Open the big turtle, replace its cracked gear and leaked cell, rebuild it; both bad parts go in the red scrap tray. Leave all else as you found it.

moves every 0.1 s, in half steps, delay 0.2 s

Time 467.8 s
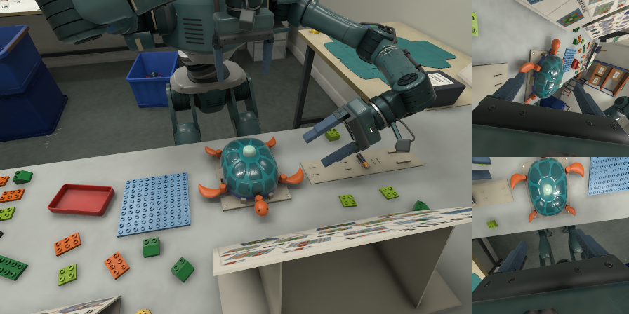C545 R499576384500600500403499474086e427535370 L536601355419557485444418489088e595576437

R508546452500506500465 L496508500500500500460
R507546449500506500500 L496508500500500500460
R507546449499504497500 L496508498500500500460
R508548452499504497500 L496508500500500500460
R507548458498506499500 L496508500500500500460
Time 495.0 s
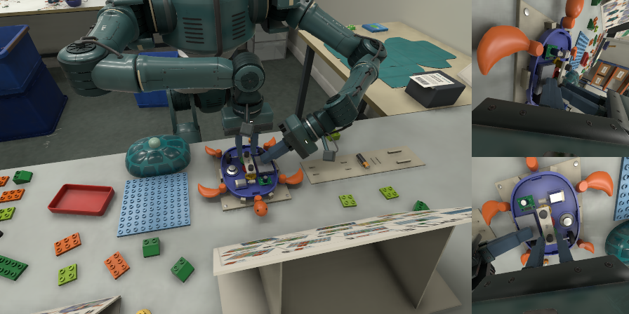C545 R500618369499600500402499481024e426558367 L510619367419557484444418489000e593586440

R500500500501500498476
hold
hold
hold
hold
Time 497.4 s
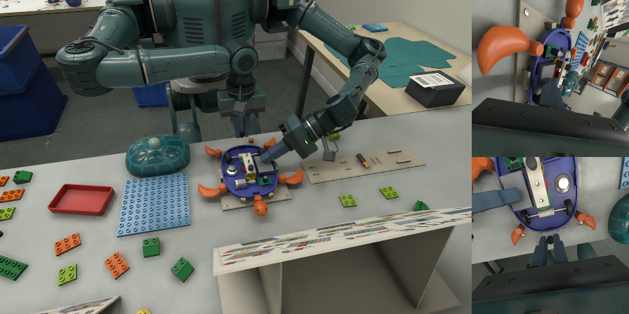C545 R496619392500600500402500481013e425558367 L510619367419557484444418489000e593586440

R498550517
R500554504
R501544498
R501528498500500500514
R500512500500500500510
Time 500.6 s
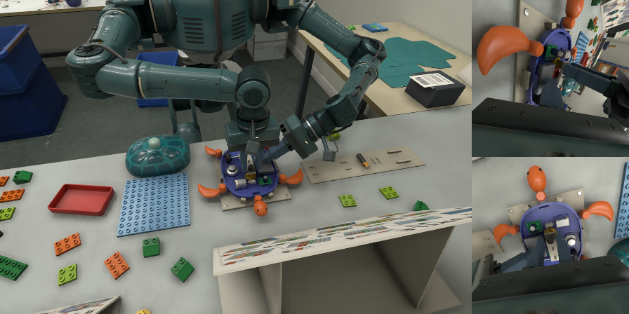C545 R502618357500600500402500481015e429559368 L510619367419557484444418489000e593586440

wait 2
R500496500
R500490500
R500482500
R498482499
R499490497
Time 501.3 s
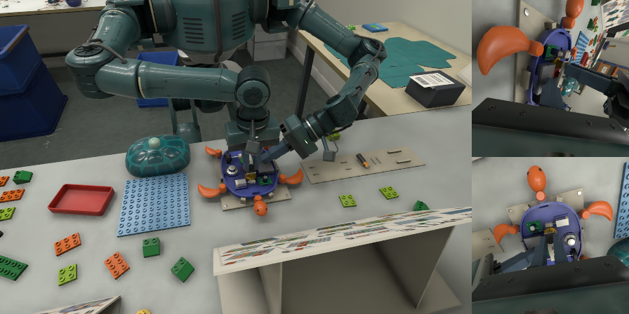C545 R502617357500600500402500481013e428558368 L510619367419557484444418489000e593586440

hold
hold
hold
R497488505 L504500500501488498500
R495476513 L511490501501478498500
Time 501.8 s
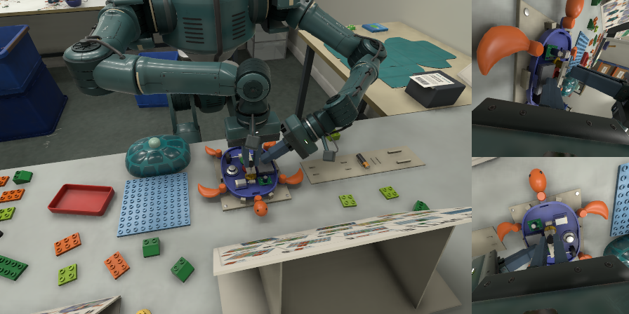C545 R502615357500600500402500481013e428557368 L510619367419557484444418489000e593586440

R487482532 L523482503499482497500
R480498550e475492500 L533476506498490499500
R469512570e469498499 L544482510e522480530
R464518583e469504499 L549490515
R463520589 L543496516
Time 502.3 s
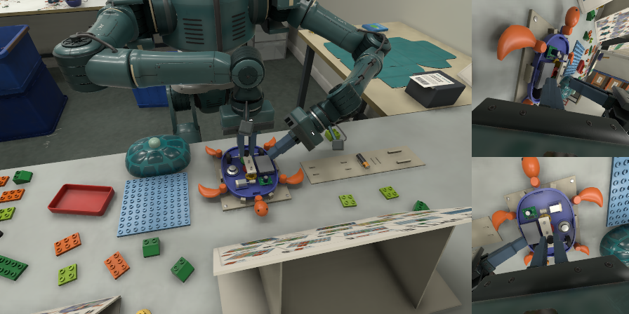C545 R498613368500600499402500481013e423555367 L516615369422557474445418483000e598582447

R462524588 L534502516
R465522581 L520502509
R470524572
R480530550
R488540530
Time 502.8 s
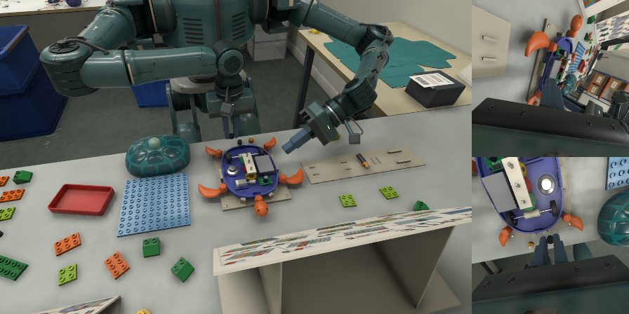C545 R489618390500600500402500481013e418558367 L524615372422557475445418483000e601580452

R494550515
R499552506
R500540500
R501524498500500500514
R501512498500500500510
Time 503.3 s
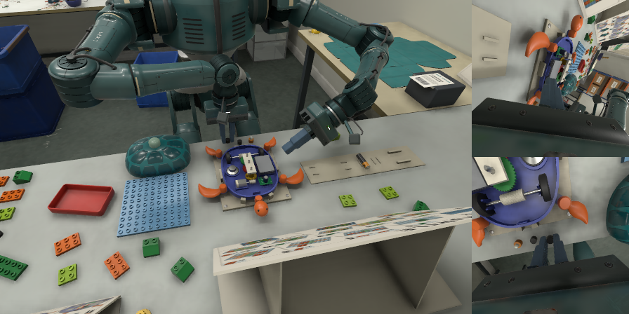C545 R487630394500600500402500481013e418564368 L524615372422558475445418483000e601580452

hold
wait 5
R499498502
hold
hold
hold
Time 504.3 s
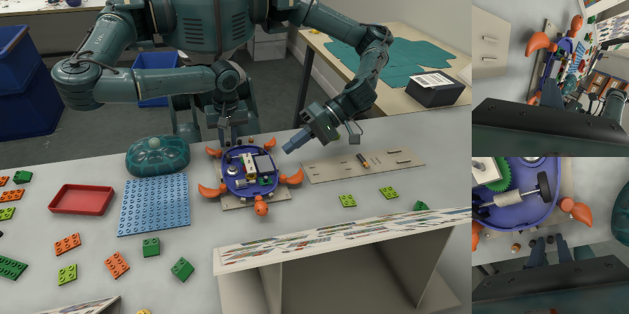C545 R487631394500600500402500481023e418565368 L524615372422558475445418483000e601580452

R500490500
R500476500500500500509
R501454498
R504442493
R508452481
R515468467
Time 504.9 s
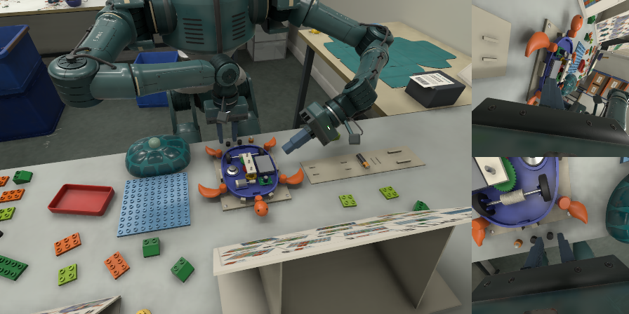C545 R487624394500600500402500481032e418561367 L524615372422557475445418483000e601580452

R525476445
R533478429
R537480418
R538480416
R534484423
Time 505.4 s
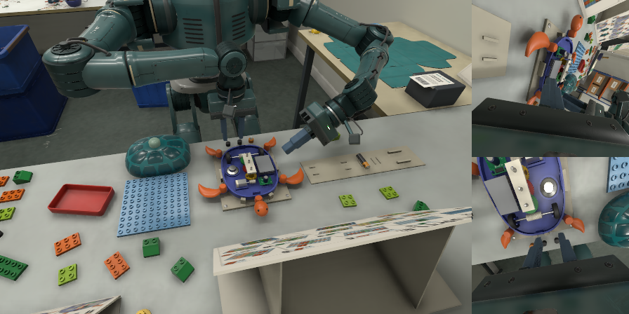C545 R493616381500600500402500481032e421557367 L524615372422558475445418483000e601580452

R530492436
R521510457
R511526474
R506532489
R502526496
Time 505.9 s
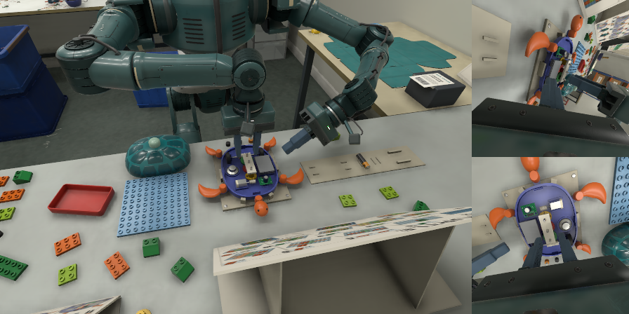C545 R501615364499600500402500481032e427557367 L524615372422558475445418483000e601580452

R500518500
R500510500
R500504500
hold
R500500500500502500468
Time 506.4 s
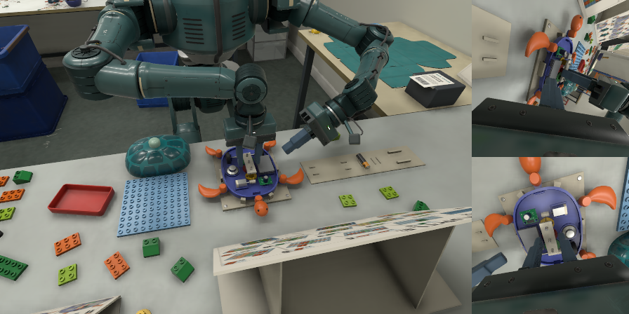C545 R501620363500600500402500481032e427559368 L524615372422558475445418483000e601580452

hold
hold
hold
hold
hold
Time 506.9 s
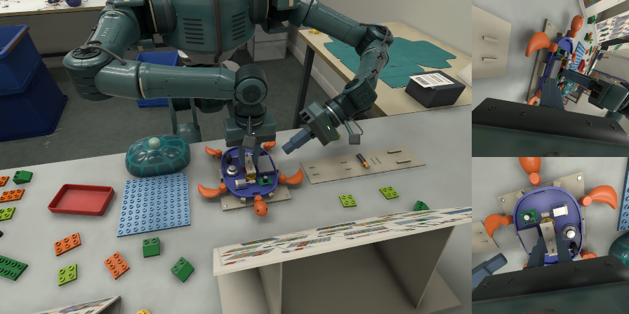C545 R501620363500600500402500482021e427560368 L524615372422558475445418483000e601580452

R500480500
R497462501
R491458500
R479468498
R457488495
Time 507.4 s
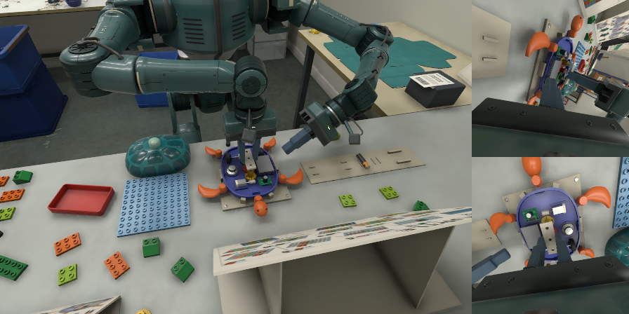C545 R500614363500600500402500482021e426557367 L524615372422557475445418483000e601580452

R435508494e434496501
R418522492
R412524491500500500500
R413528492500500500500
R425526492
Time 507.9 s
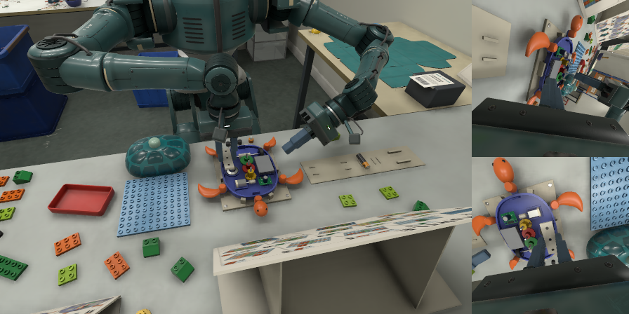C545 R483616362500600500402500482021e409556368 L524615372422557475445418483000e601580452

R448532495
R470540497
R487548500
R496552498
R501542498
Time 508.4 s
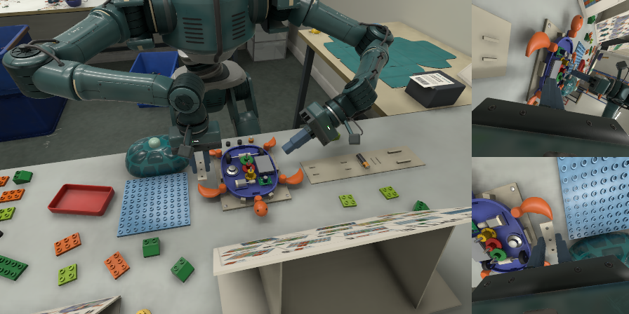C545 R471625361500600500402500482021e397561371 L524615372422557475445418483000e601580452

R500528500500500500514
R498514499500500500511
hold
hold
hold
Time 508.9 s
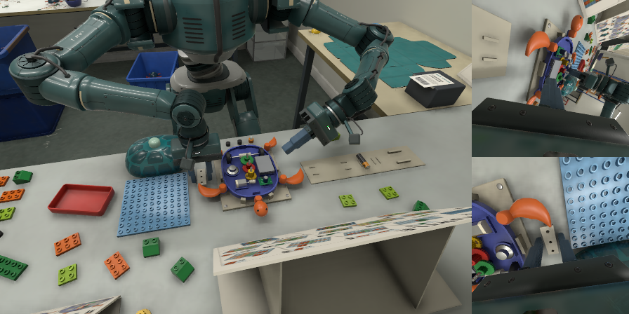C545 R470632361500600500402500482032e398564371 L524615371422558475445418483000e601580452

hold
R500494500
R500482500
R502458501
R508438502500500500491
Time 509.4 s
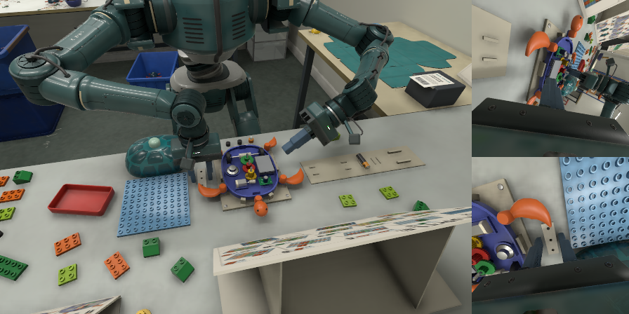C545 R471630361500600500402500482032e397563371 L524615371422558475445418483000e601580452

R526444507
R549460515
R575472522
R594474528e591484483
R598480530e597488489
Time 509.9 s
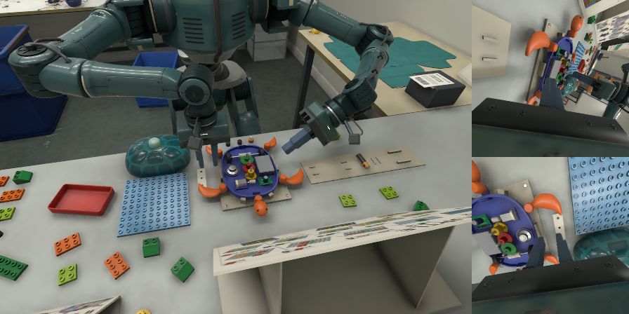C545 R480618363500600500402500482023e406558369 L524615371422558475445418483000e601580452

R588488527e587492495
R560508519
R533530511
R513538505
R504532500
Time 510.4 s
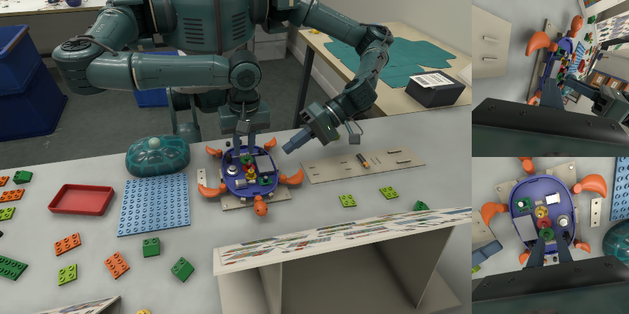C545 R499618369500600500402500482023e425558367 L524615372422558475445418483000e601580452

R500520500
hold
R500500500
R500498500500500500477
hold
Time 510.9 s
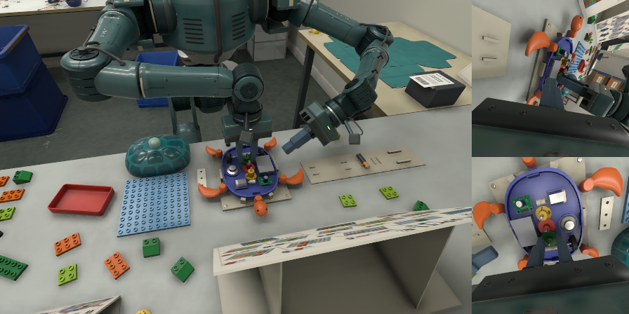C545 R500622369500600500402500482023e426560367 L524615372422558475445418483000e601580452

hold
hold
hold
hold
R500488500
R500474500
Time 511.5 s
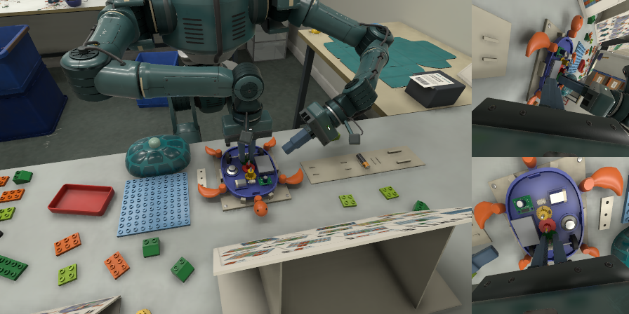C545 R500622369500600500402500482011e426560367 L524615372422558475445418483000e601580452

R500462500
R499458502
R492458507
R483466514
R469488529
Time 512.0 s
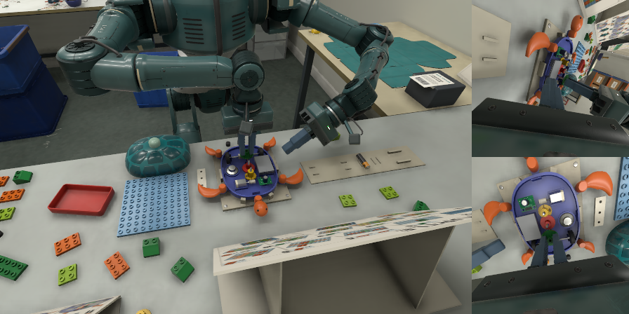C545 R500614369500600499402500482011e425555367 L524615371422557475445418483000e601580452

R455508542
R441522555
R435526562
R431526565
R436528561
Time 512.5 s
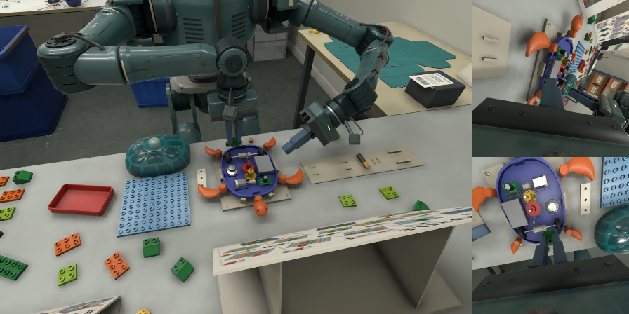C545 R489614380501600499402500482011e413556368 L524615371422557475445418483000e601580452

R452534547
R470542530
R486550513
R496550503
R500540500
